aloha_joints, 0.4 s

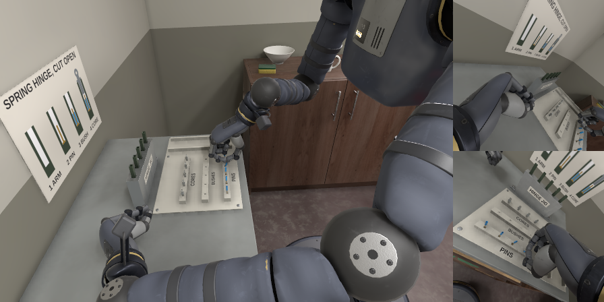R joints 8 19 -47 121 -10 -89 50, 410 -68 24, 0 0 -100, 100 -3 0, 0, tips 17 39 106, 19 52 108, 6 43 73, -10 40 65, -21 39 58. L joints 44 30 -51 46 135 -63 -26, 592 139 68, -37 -86 -34, -92 40 0, 0, tips 14 -39 123, 22 -48 125, 4 -49 125, -12 -51 122, -28 -53 110. Torso joints 790. Base. Camera 436 547 499, -4 -81 -58, -100 7 -3
[0.764, 0.524, -0.888, 0.795, 2.361, -1.106, -0.456, 0.00, 0.014, -0.039, 0.123, 0.022, -0.048, 0.125, 0.004, -0.049, 0.125, -0.012, -0.051, 0.122, -0.028, -0.053, 0.110, 0.138, 0.323, -0.815, 2.106, -0.175, -1.546, 0.879, 0.00, 0.017, 0.039, 0.106, 0.019, 0.052, 0.108, 0.006, 0.043, 0.073, -0.010, 0.040, 0.065, -0.021, 0.039, 0.058, 0.790, 0.000, 0.000, 0.000]

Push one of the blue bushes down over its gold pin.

[0.764, 0.524, -0.888, 0.795, 2.361, -1.106, -0.456, 0.00, 0.014, -0.042, 0.123, 0.022, -0.051, 0.125, 0.004, -0.049, 0.124, -0.012, -0.051, 0.122, -0.027, -0.054, 0.110, 0.129, 0.325, -0.819, 2.097, -0.183, -1.530, 0.885, 0.00, 0.017, 0.041, 0.106, 0.019, 0.051, 0.108, 0.006, 0.043, 0.072, -0.010, 0.040, 0.065, -0.021, 0.039, 0.058, 0.790, 0.000, 0.000, 0.000]
